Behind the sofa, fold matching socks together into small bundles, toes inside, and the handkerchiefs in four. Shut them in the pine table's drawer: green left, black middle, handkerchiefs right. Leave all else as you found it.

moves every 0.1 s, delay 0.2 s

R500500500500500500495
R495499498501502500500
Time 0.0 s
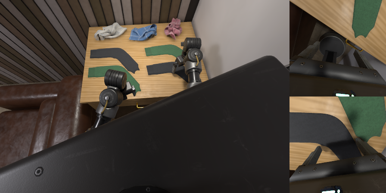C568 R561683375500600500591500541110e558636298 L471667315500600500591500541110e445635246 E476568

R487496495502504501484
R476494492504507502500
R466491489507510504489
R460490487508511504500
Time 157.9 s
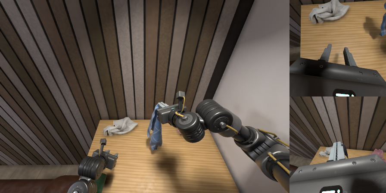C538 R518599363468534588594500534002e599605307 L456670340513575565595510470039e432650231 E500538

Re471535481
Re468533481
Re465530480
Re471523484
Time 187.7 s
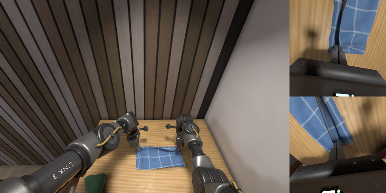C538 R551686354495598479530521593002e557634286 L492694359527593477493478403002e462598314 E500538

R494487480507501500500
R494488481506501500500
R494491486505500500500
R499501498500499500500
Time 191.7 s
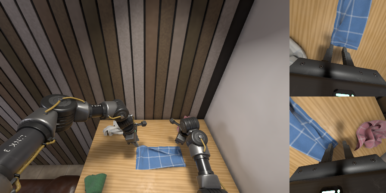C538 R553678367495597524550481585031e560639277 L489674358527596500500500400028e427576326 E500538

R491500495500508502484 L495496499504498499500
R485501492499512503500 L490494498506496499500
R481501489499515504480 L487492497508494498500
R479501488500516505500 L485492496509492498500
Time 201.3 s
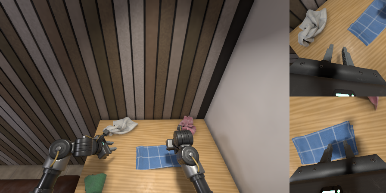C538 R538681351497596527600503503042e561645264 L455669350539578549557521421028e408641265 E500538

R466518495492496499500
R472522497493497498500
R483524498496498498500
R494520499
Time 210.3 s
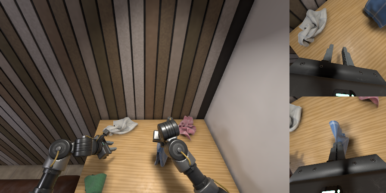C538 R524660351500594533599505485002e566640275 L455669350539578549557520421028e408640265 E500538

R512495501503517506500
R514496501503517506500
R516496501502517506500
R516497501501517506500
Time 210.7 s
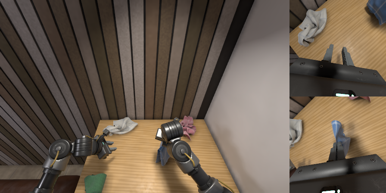C538 R529658351500593537592514464002e570640275 L455669350539578549557520421028e408640265 E500538

R517498502501517506500
R518499502501516507500
R520499502501517507500
R521499502500517507500
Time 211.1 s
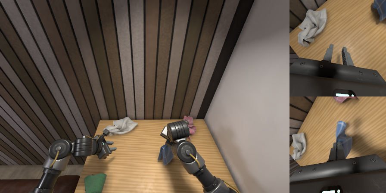C538 R537657352500593538578524442002e574640274 L455669350539578548557520421028e408640264 E500538

R522499503500517506500
R523500503500517506500
R525500503500517506500
R526500503500517507500
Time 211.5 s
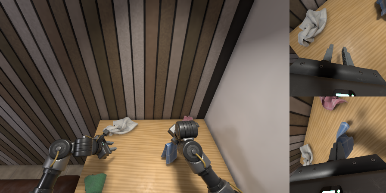C538 R545657353501593538562529427002e577640273 L455669350539578549557520421028e408640265 E500538

R527499503500517507500
R530499504500517507500
R533500504500516506500
R534500503501516506500
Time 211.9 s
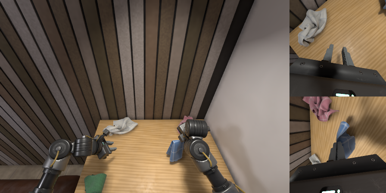C538 R556657354500593538539534415002e579641272 L455669350539578549557520421028e408640265 E500538

R535500503501515505500
R536500502500513505500
R536502502500511504500
R536503502500510504500
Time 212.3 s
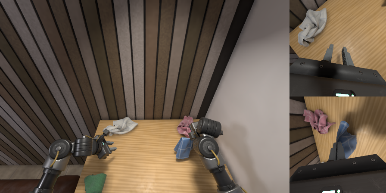C538 R570657356500593538518537409002e581641270 L455669350539578549557520421028e407640265 E500538

R536503502500509503500
R535503501500508503500
R529503501500507502500
R521502500500505501500
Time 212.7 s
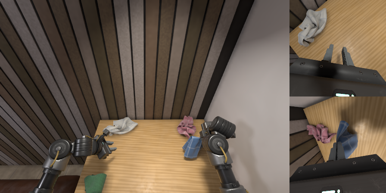C538 R586659356500593538503538407002e580641270 L455669350539578549557520421028e408640265 E500538

R511500500
R504500500
R501500500
hold
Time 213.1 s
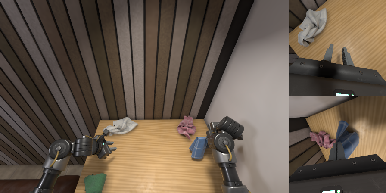C538 R590659356501593538500538407002e580641270 L455669350539578549557520421028e408640265 E500538

hold
hold
hold
hold
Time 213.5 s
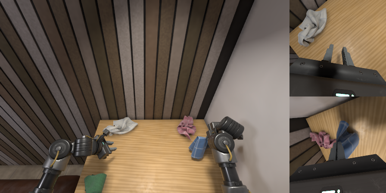C538 R590659356501593538500538407002e580641270 L455669350539578549557520421028e407640265 E500538

hold
hold
hold
hold
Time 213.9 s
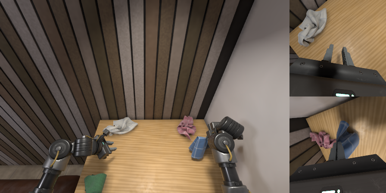C538 R590659356501593538500538407002e580641270 L455669350539578549557520421028e408640265 E500538

hold
R500505499
R501510497
R502515492
R502515486500500499500
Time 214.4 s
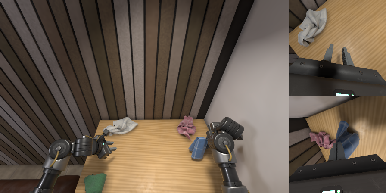C538 R591661356501593538500538407002e579642270 L455669350539578549557520421028e408640265 E500538

R502510480500501498500
R501506475501501498500
R502504473501500498500
R501504473501500497500
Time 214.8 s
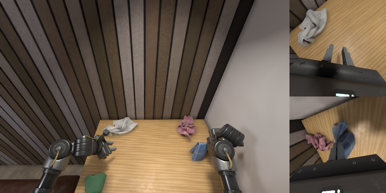C538 R591665349503592538500538408002e579645261 L455669350539578548557520421028e408640264 E500538

R500505474500501497500
R500508474499501498500e514502473
R500510475499500498500
R500512475499500498500
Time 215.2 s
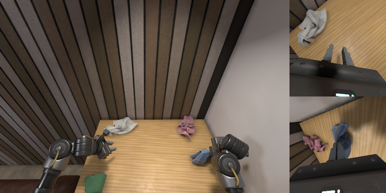C538 R592668338507592539501539408002e584647250 L455669350539578549557520421028e408640265 E500538

R500514476499501498500
R500514477499501498500
R499516478498501498500
R500517479
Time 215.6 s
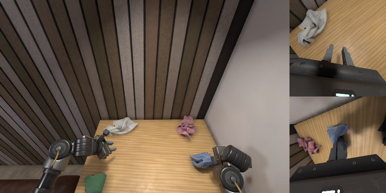C538 R592674327510592537502537407002e585648239 L455669350539578549557520421028e408641265 E500538

R500518480499500499500
R499519481499500499500
R500520483499500498500
R500522484
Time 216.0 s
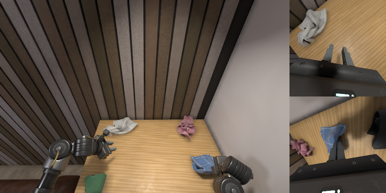C538 R591680320511593536502536407002e580649230 L455669350539578548557520421028e408641264 E500538

R500523485498501499500
R500523487497501499500
R501519490
R500515492499500500500
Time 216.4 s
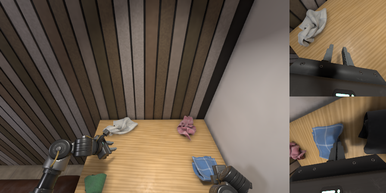C538 R592689314513593533502533406002e567650226 L455670350539578549557520421028e408641265 E500538

R500508496
hold
hold
hold
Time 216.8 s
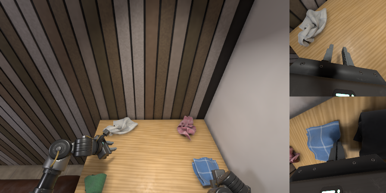C538 R591693312513594533502533406002e559649225 L455670350539578549557520421028e408641265 E500538

hold
R500500500500500500510
R500500500500500500508
hold
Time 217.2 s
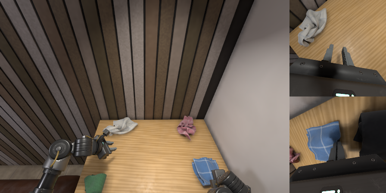C538 R591693312513594533502533406002e559649225 L455669350539578549557521421028e408641264 E500538

R500500500
R500499500500500500497
hold
R500500500500500500506
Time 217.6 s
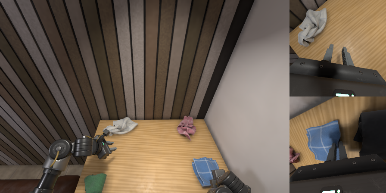C538 R591693312513594533502533405004e559649225 L455669350539578549557520421028e408641264 E500538

hold
hold
hold
hold
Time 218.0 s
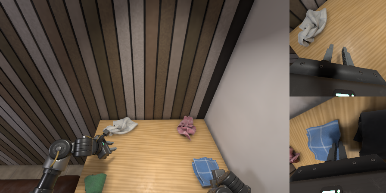C538 R591693312513594533502533405009e559649225 L455669350539578549557520421028e408641264 E500538

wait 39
R500500499500500500509
R500499499
hold
R500498500
hold
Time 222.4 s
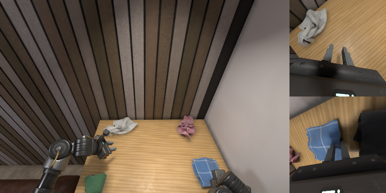C538 R591693312513594533502533405018e559649225 L455669350539578549557520421028e408641264 E500538

hold
hold
R500491501500500499503
R500481503500498499505
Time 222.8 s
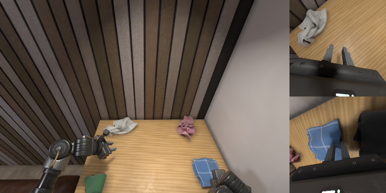C538 R591692312513594533502533405018e560649225 L455669350539578549557520421028e408641264 E500538

R501473505499494498500
R501468509499490497500
R500471513499486495500
R498477518499484495500
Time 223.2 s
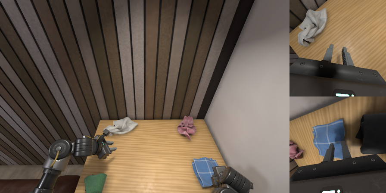C538 R591683314514593533510532406023e586647225 L455669351539578549557521421028e407641265 E500538

R496483521500483495500
R497487522500483495503
R497493521500483495500
R499496521500483494504
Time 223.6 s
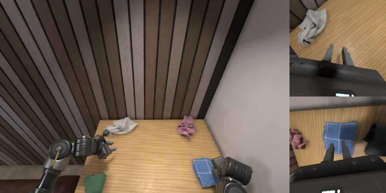C538 R591675322513593536534530411023e591646232 L455670350539578549557520421028e408641264 E500538

R498499521501483494500
R498499521501483494500
R496500521501483494500
R496500521501483494500
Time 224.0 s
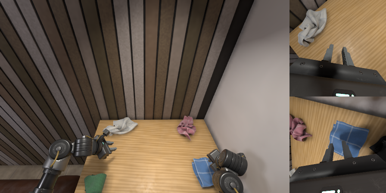C538 R590674330511591539557526422027e582648239 L455669350539578549557521421028e407641264 E500538

R496500521502483494500
R497500521502483494503
R497499520501484493500
R496499520501484493500
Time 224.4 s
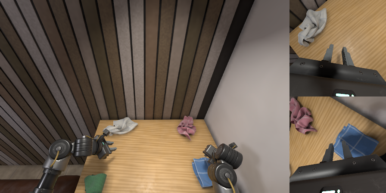C538 R588675339509590543576522438030e570649245 L455669350539578549557521421028e408641264 E500538

R497500519501484493500
R496500518501483493500
R496501518501483493500
R496502517501484493500
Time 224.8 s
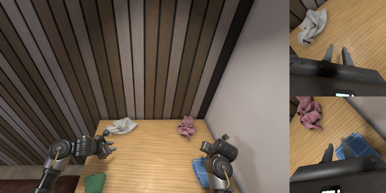C538 R587674347507589546590515458030e565648251 L455669350539578549557521421028e408641264 E500538

R496504516501484493500
R497507515501484493500
R496509515501484493500
R496511515501484493500
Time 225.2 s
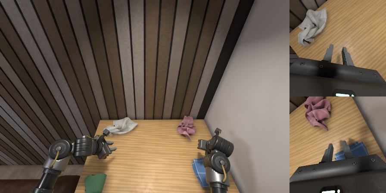C538 R585676354505587548598506480030e559647256 L455669350539578549557521421028e408641264 E500538

R495512514501484493500
R496512513501484493500
R497510510501487494500e496497507
R498507508500491496500e497498506
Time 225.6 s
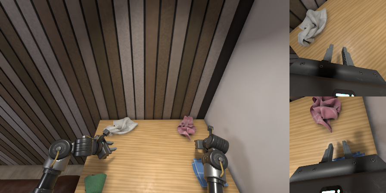C538 R583682360502587550600495505030e557646260 L455670350539578549557520421028e408641264 E500538

R498504504500495498500
hold
hold
hold
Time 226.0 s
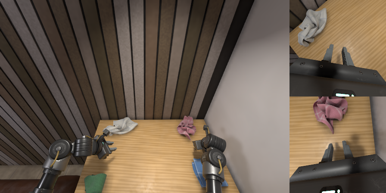C538 R583683362501586550599492512030e556645262 L455669350539578549557520421028e408641264 E500538

R499503504502500500500
R498507510504500501500
R496511516507500501500
R495512520508500502500
R494513522507499502500e497496510
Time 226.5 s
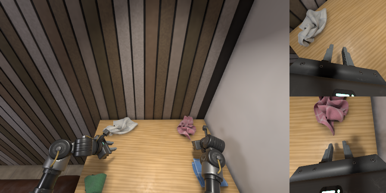C538 R582686365500584555599492511030e553644263 L455669350539578549557521421028e408641265 E500538

R494513522506499502500e506497510
R495513522505500502500e508496512
R496512521504500503497e506495515
R496510518503499503500
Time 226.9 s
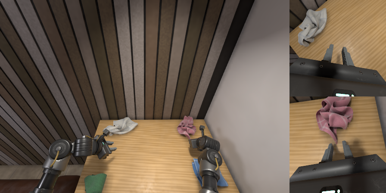C538 R579692375497578562599495512030e553643268 L455669350539578549557521421028e407641264 E500538

R497507513502499502500
R499503507
R500501502
hold
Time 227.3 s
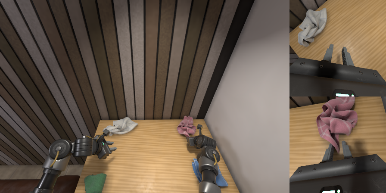C538 R578694380495577564599497512027e555641272 L455669350539578548557520421028e408641264 E500538

hold
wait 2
R500500500500500500487
hold
hold
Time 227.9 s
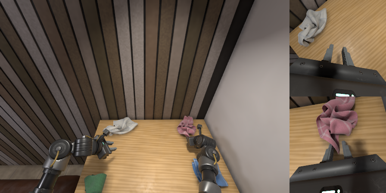C538 R578694380495577564599497512027e555641273 L455669350539578549557520421028e408640264 E500538

hold
R500500500500500500493
R500500500500500500493
R500500500500500500495
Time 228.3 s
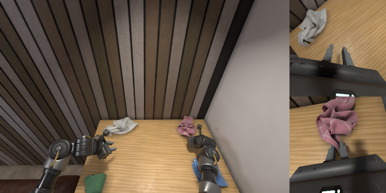C538 R578694380495577564599497512007e555641273 L455669350539578549557520421028e408641265 E500538

hold
hold
hold
hold
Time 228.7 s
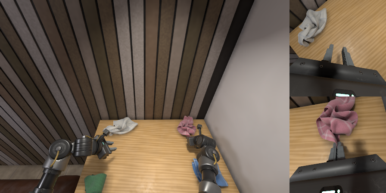C538 R578694380495577564599497512002e555641273 L455669350539578549557520421028e408640265 E500538

hold
Re506501498
Re518504494
R501500500e527505492
Re531505492
Re532503493
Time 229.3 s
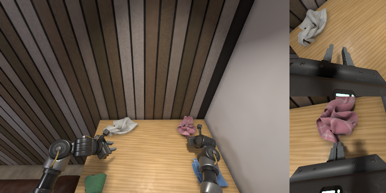C538 R578694380495577564599496512002e561642271 L455670350539578549557520421028e408641264 E500538

Re533501494
Re533498496
Re533496498
Re534495500
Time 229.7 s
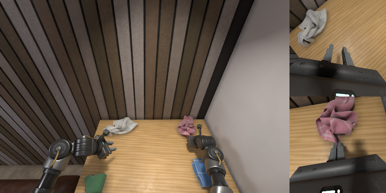C538 R578694380495577564599496512002e574643269 L455669350539578549557520421028e408640265 E500538

Re533493501
Re532491503
Re531489505
Re531487506
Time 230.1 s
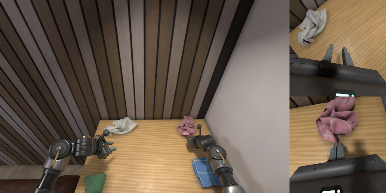C538 R578694380495577564599496512002e587640269 L455669350539578549557520421028e407640265 E500538

Re529486508
R499499500e528484509
Re526483510
Re524482512
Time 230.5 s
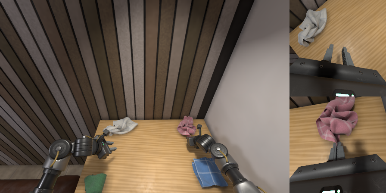C538 R578694380495577564599496512002e599635272 L455669350539578549557520421028e408641265 E500538

Re522481513
Re521480513
Re519480514
Re517479515
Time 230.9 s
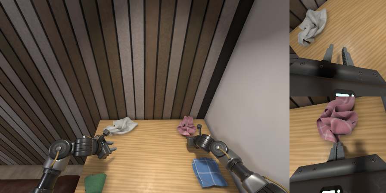C538 R578694380495577564599496512002e608627277 L455669350539578549557521421028e408641264 E500538

R497505498499499501500
hold
R499503499
L501500500
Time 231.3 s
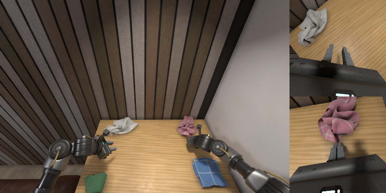C538 R577695380494577564599497513002e609627278 L456669350539578549557520421028e408641265 E500538

hold
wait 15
R501501500
Re493507495
Re485514490
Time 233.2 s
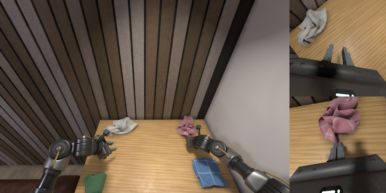C538 R577695380494577564599497513002e609627278 L456670350539578549557520421028e408641264 E500538

Re480518487
Re478518488
Re477517489
Re475516490
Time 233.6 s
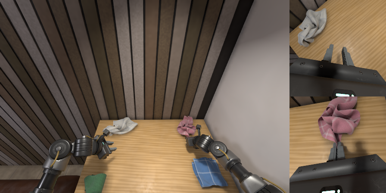C538 R577695380494577564599497513002e602633274 L455669350539578549557520421028e408641265 E500538

Re474514491
Re472513492
Re479509495
hold
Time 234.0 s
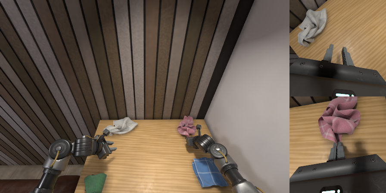C538 R577695380494577564599497513002e591639270 L455669350539578549557521421028e407641265 E500538

hold
hold
R500492500501501499500
R499483501502501498500
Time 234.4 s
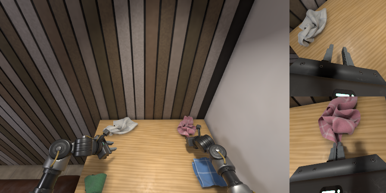C538 R577695380494577564599497513002e589640269 L455669350539578549557521421028e408641265 E500538

R497471502503501496500
R495463502503502495500
R494459502504502496500
R492459502505501497500
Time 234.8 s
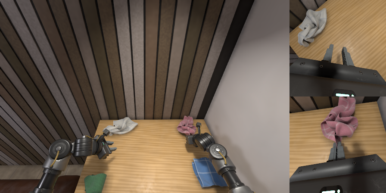C538 R575682380500574567599491510002e590640268 L455669350539578549557520421028e408641265 E500538

R491459501505500498500
R490460500505500499500
R488461500505499500500
R486461500506499500500
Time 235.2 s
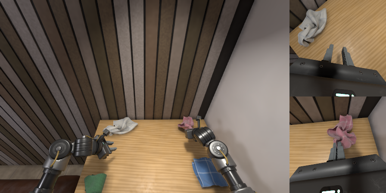C538 R572668380502570571599488509002e590640267 L455669350539578549557520421028e408640265 E500538

R484461499506498500500
R482462499505498500500
R480463499505497500500
R480464499506497500500
